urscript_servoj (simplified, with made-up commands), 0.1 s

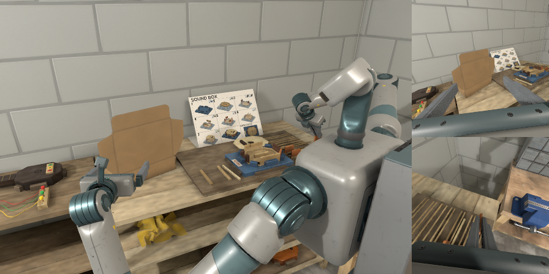R joints 127 67 -130 128 -104 111 145, 448 -537 142, -2 -64 -77, -100 3 0, 7. L joints 13 45 44 124 -82 81 -14, 511 434 288, 77 -61 -17, -62 -79 3, 128. Torso joints 613. Base. Camera -262 704 737, 72 -55 -41, -61 -79 -2
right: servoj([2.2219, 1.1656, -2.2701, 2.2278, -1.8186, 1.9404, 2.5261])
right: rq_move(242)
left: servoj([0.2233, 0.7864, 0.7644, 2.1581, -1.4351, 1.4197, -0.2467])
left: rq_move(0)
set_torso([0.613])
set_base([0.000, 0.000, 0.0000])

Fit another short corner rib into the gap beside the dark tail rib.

right: servoj([2.2239, 1.1647, -2.2607, 2.2889, -1.8969, 1.8856, 2.3958])
right: rq_move(255)
left: servoj([0.2241, 0.7874, 0.7644, 2.1580, -1.4345, 1.4197, -0.2459])
set_base([0.000, 0.000, -0.0003])
